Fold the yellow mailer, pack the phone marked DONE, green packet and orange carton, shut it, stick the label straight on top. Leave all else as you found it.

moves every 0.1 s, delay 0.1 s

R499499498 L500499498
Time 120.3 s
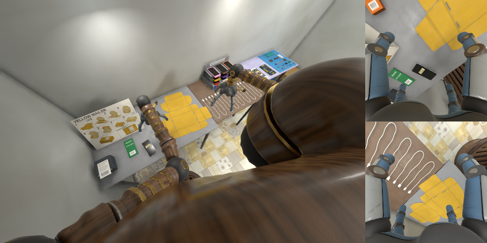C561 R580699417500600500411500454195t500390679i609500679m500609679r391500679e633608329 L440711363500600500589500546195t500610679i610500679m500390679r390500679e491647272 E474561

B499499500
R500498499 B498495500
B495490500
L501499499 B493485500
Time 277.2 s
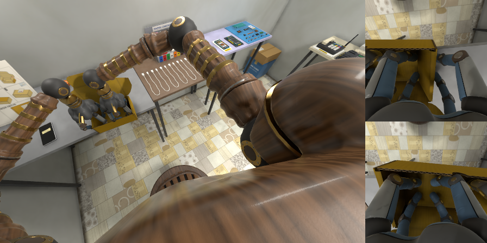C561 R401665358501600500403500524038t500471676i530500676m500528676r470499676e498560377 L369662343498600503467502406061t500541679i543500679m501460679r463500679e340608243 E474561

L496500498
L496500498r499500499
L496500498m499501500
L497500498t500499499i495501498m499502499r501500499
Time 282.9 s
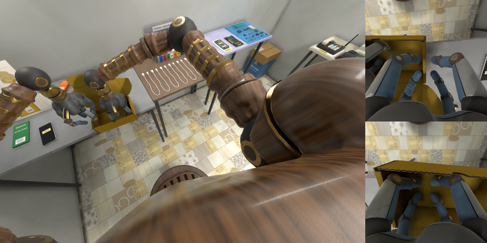C561 R402665358501600500403501524038t500471676i530500676m500529676r470499676e498560377 L365645341500600504467504406044t500531679i533500679m500468679r469500678e334593240 E474561

L473485490505500485500t500496500i495500500m500505500r504500500e498508470
L470489490506501483500t500498499i497500498m500504498r502500499e501515472
L471490494506501483500t500491496i487500493m500514493r513500494e502514480
L473491500506501483500t500496500i496500500m500504500r503500500
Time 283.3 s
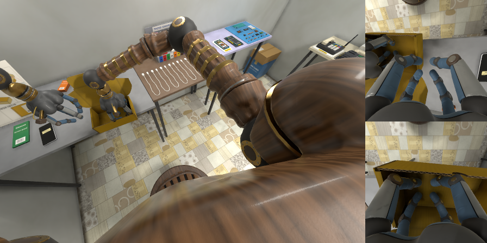C561 R402665358501600500403500524038t500471676i530500676m500529676r470499676e498560377 L355637337521597512469518407033t500526678i526500679m500474679r474500678e332593228 E474561

L475491508506502484500t500492501i492500502m500507502r507500502
L477492515506502484500t500500502i502500503m500497503r498500503
L479492523505503484500t500493496i490500494m500511494r511500494
L480492529505504484500t500499500i498500500m500502500r502500500
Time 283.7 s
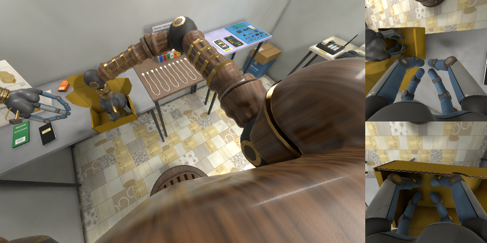C561 R402665358501600500403500524038t500471676i530500676m500529676r470499676e498560377 L344633341546587520473535410018t500519678i519500679m500481679r480500679e334598228 E474561

L482491533505504485500t500498500i496500499m500504499r504500499e505491544
L484492533505503487500t500490495i485500492m500515492r515500492e506488546
L491494522504502492500t500478486i469500478m500531478r531500478e506492533
Lt500501502i503500503m500497503r498500503
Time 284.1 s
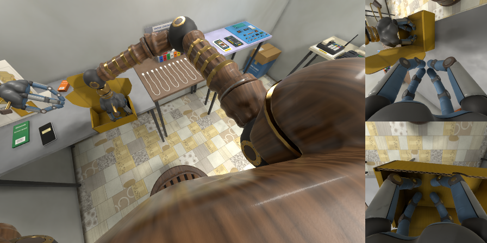C561 R402665358501600500403500524038t500471676i530500676m500529676r470499676e499560377 L335628354566571522478547415008t500515677i513500675m500487676r486500676e336595247 E474561

L501499500t500505503i505499503m500495503r495499503
Lr495500503
L501500501t500503501i505499502m500496502r496500502
L497507511500499498500t500495498i494500497m500507497r507500497
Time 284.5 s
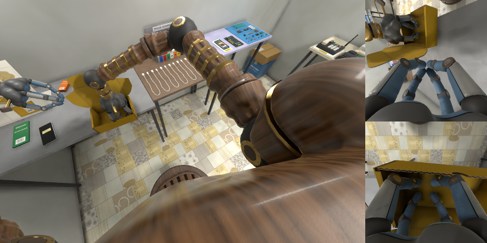C561 R402665358501600500403500524038t500471676i530500676m500529676r470499676e498560377 L335628356568569523478549416010t500516678i514500676m500486677r486500676e336595249 E474561

L492516524500499494500t500486493i482500490m500518490r518500490
L499520527502500491500t500482489i474500483m500526483r525500483
L514519521505500489500t500487492i481500488m500520487r519499487
L522513510506499489500t500505502i506500503m500495502r494500503
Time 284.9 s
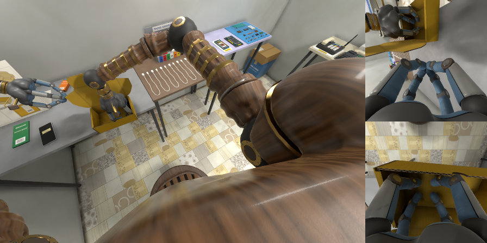C561 R402665358501600500403501524038t500471676i530500676m500528676r470499676e498560377 L333634364574563524483552416002t500511676i510501675m500490675r490501675e340594261 E474561

L523505501504498492500t500504502i504500502m501497501r496500502
L520498490502497496500m501497501e498520476
L516496478501496500500m501500500
L513495472500495501500t500495497i494500496m500507496r507500496
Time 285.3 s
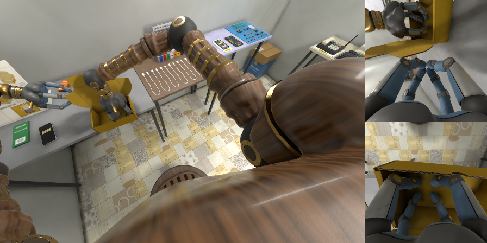C561 R402665358501600500403500524038t500471676i530500676m500529676r470499676e498560377 L342637365580552530492559420008t500515677i514501676m501487677r487501677e342604256 E474561

L515495472499493502500t500490495i487500492m500514492r514500492
L520496476498491503500t500490495i487500492m500514492r514500492e501521456
L525495481498488503500t500495497i493500496m500508495r508500495e504520457
L527496487498486503500t500502501i502500502m500499501r498500501
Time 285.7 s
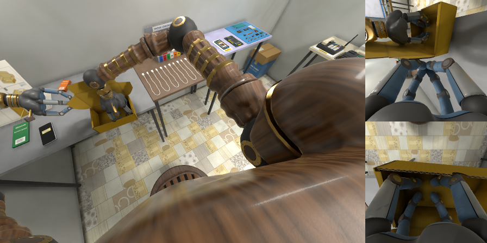C561 R402665358500600500403500524038t500471676i530500676m500529676r470499676e499560377 L349635354574555538499558418002t500512676i510501675m500490675r490501675e342615236 E474561

L528497492498485503500t500503501i504500502m500497501r497500501
L528497498498484503500m500498501
L526498502498483503500
L514499498498492502500t500498499i501500500m501503499r503500499
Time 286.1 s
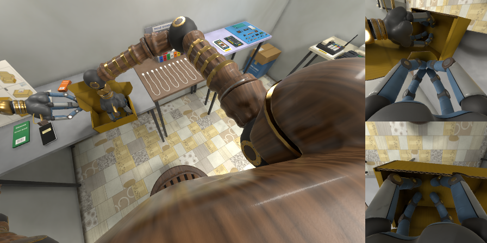C561 R402665358500600500403500524038t500471676i530500676m500529676r470499676e499560377 L360634351560561552515555418008t500515677i511501675m500487676r487501676e346624220 E474561

L498501490499506500500t500497499i499500500m503502499r505499498e496494499
L487502484499510501500t500492496i491500495m502510495r512499494e491487500
L487502480496508504500
L493503477493503508500t500499500i501500501m500501500r501499500
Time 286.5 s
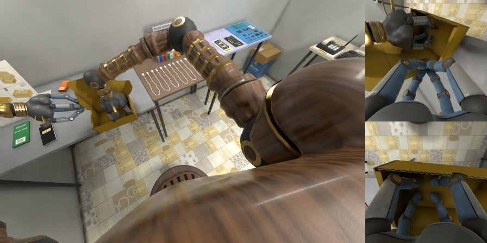C561 R402665358501600500403501524038t500471676i530500676m500529676r470499676e498560377 L360634347558563551515554417005t500513677i511501675m500489676r488501676e346623216 E474561

L498504476490499511500t500502501i503500502m500498501r498499501
L501503475489496513500r498500501
L502503475489496514500t500502502i504500503m500495503r496500503
L502504475489496514500t500499500i501500500m500501500r501500500e490478488
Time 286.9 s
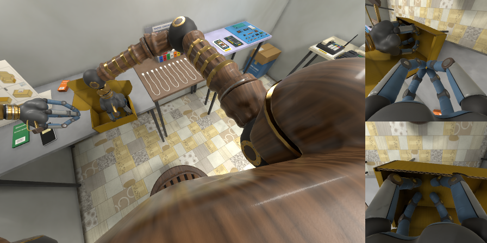C561 R402665358501600500403500524038t500471676i530500676m499529676r470499676e498560377 L358636336548577542508544410007t500514677i513501676m500488677r487501677e342616210 E474561

L502505476488496513500t500495498i495500497m500506497r506499497e489475491
L502503482491497510500t500501501i501500501m500498501r499499501e492481496
Lt500502501i502499502
Lm500496502
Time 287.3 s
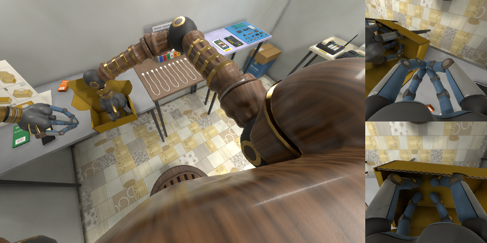C561 R402665359501600500403500524038t500471676i530500676m499529676r470499676e498560377 L358639326530590531506531405005t500513678i513501676m500488677r488501677e338607206 E474561

hold
L501499500500500500500r499500500
hold
R502506499
R503487499
